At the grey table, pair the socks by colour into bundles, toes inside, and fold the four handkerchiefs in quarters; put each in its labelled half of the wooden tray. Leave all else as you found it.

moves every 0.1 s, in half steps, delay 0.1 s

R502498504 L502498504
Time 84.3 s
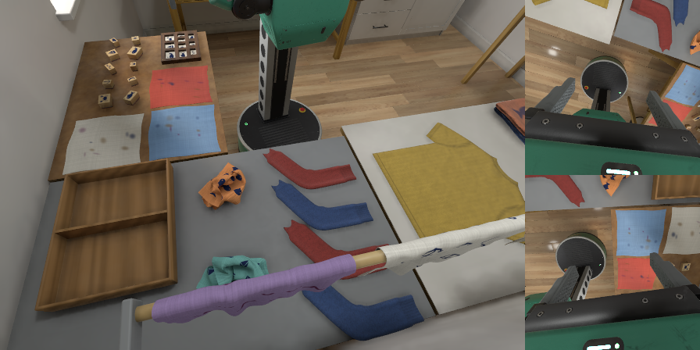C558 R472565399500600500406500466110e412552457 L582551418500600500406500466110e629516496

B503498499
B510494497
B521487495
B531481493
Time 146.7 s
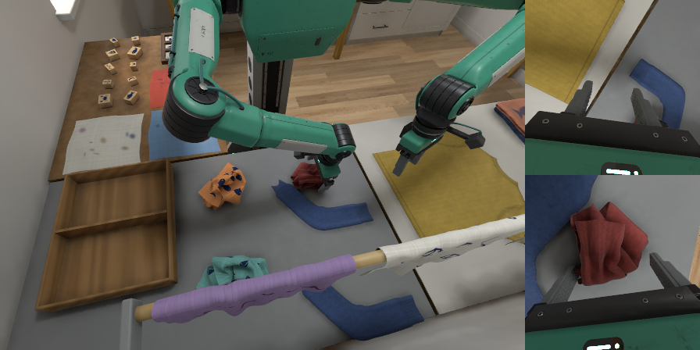C558 R553676360496599515476484596109e472581335 L604637341509599486417500444060e666556405

R498512503481500496500
R498512503482500495500
R498506503488500496500
hold
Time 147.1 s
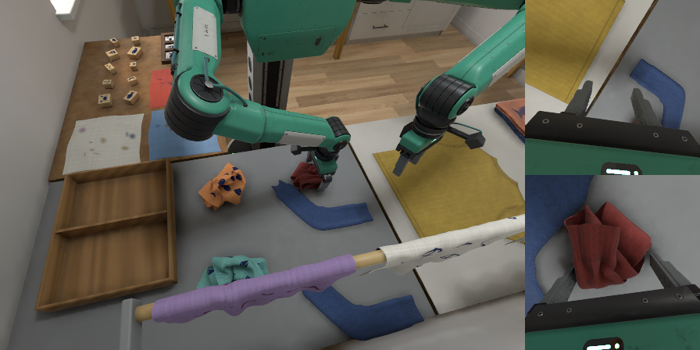C558 R553679361499600504476496597110e474580335 L604637341509599486417500444060e666556405

hold
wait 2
R497500501
R496500499
hold
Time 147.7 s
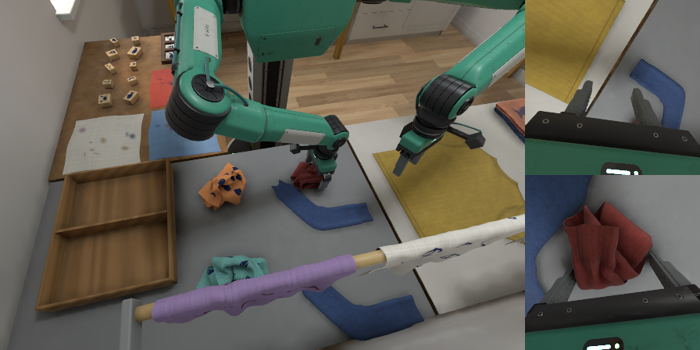C558 R553679361500600500476500597110e474580335 L604637341509599486417500444060e666556405

hold
hold
R497498501500500500492e503492499
R496498499500500500482e500496500
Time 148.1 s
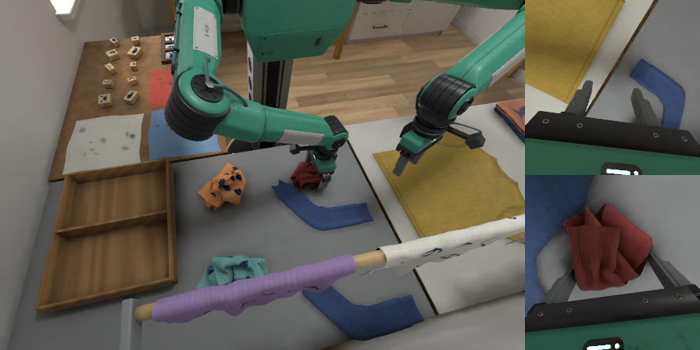C558 R552680361500600500476500597110e474580335 L604638341509599486417500444060e666556405

R496498499e497504501
R493500500500500500490e497504501
R494500498500500500490e496500499
R496498499500500500497
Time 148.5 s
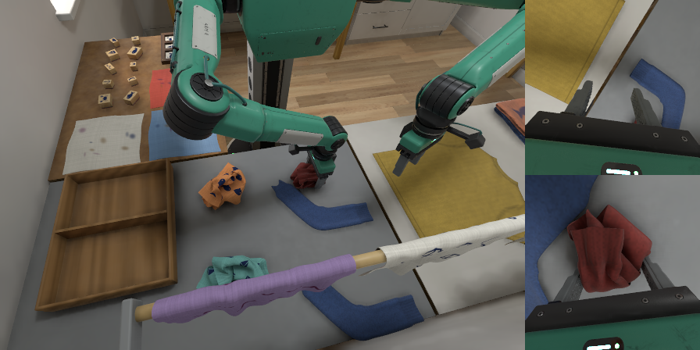C558 R551680360500600500476500597081e474579335 L604638341509599486417500444060e666555405

hold
hold
R499500502500500500490
R497500501500500500490
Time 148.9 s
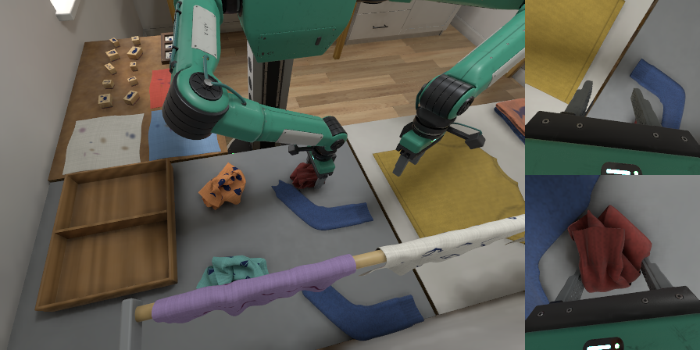C558 R551680360500600500476500597070e473579335 L604637341509599486417500444060e666556405

R497498501500500500497
hold
hold
hold
hold
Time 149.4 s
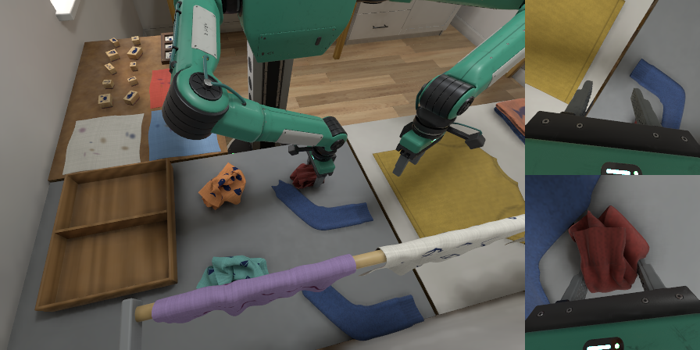C558 R551680360499600500476499597066e473579335 L604637341509599486417500444060e666556405

hold
R499500502500500500490
R497500501
hold
hold
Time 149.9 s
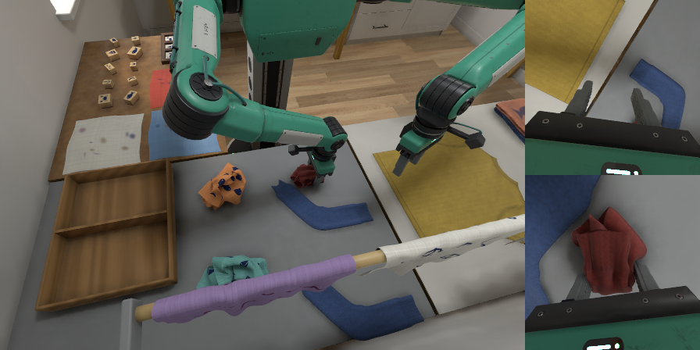C558 R551680360499600500476499597056e473579335 L604637341509599486417500444060e666556405

R499498502500500500493
hold
hold
R496498502500500500492
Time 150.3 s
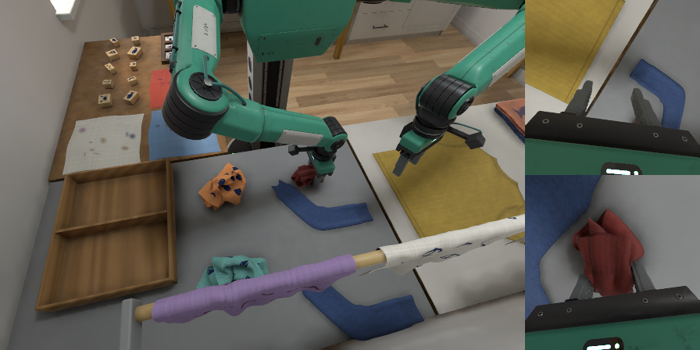C558 R551679360499600500476499597049e473579335 L604638341509599486417500444060e666556405

hold
hold
R499500502498500499490
hold
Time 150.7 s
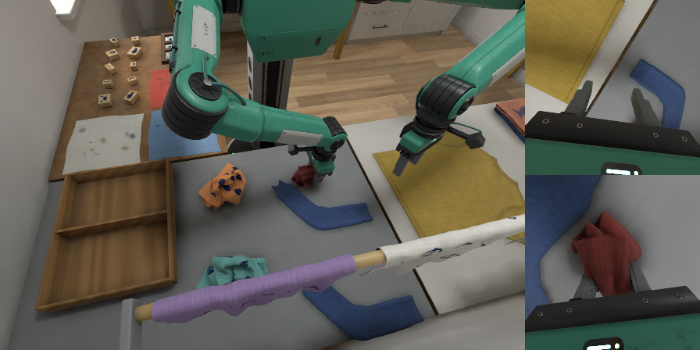C558 R551679360499600501476499597042e473579335 L604637341509599486417500444060e666556405

R497498501
hold
R499500502501500498497
R499500502
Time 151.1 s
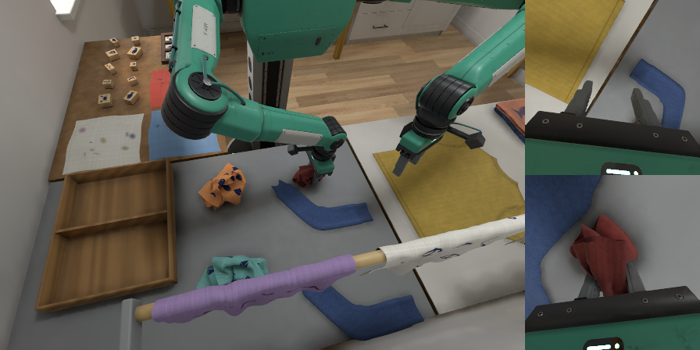C558 R551679360500600500476500597032e473578335 L604637341509599486417500444060e666556405

R497498501500500500500
hold
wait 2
R499496502
R499494502
